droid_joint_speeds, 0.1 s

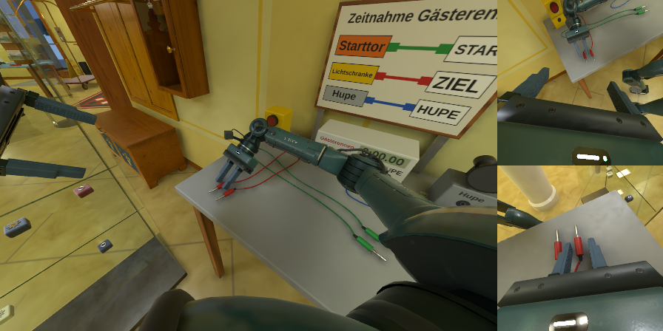R joints 64 37 -62 76 -65 82 -75, 502 -101 15, -23 73 -65, 96 29 0, 31. L joints 65 45 -26 105 -75 89 -49, 456 145 245, 18 -78 -61, -92 9 -38, 110. Torso joints 257. Base. Camera 109 -32 397, 72 -29 -62, -38 -93 0

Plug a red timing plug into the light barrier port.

[-0.01, -0.03, 0.01, -0.09, 0.05, 0.04, -0.03, 1.00, 0.00, 0.00, 0.00, 0.00, 0.00, 0.00, 0.00, 0.00, 0.000, 0.000, 0.000, 0.00]
